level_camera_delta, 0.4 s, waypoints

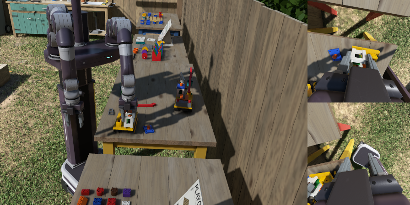R -374 756 1191, 0 100 0, -100 0 8, 56. L -108 767 1273, 0 100 -1, -100 0 7, 48. Base. Camera 1677, 2 46 89, 100 -4 0

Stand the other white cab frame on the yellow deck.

R500500500500500500499 L500505500500500500490 B500500500
